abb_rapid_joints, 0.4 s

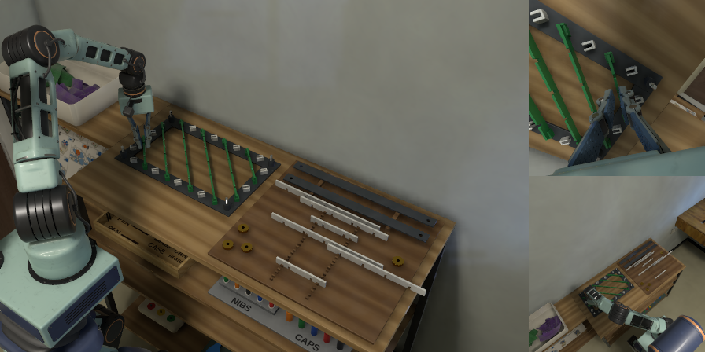R joints -49 48 -35 89 32 54 -42, 527 235 62, -2 0 -100, -70 71 1, 12. Torso joints 332. Base. Camera -388 -826 1147, 61 41 -67, 55 -83 0
MoveAbsJ [-48.5,48.0,-35.0,88.9,32.1,54.3,-41.6], vmax, fine, tool0;
g_MoveTo 12.0;
Set_torso [331.8];
Set_base [0.0,0.0,0.0];

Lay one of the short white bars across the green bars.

MoveAbsJ [-44.6,40.9,-36.1,99.1,30.0,50.8,-54.4], vmax, fine, tool0;
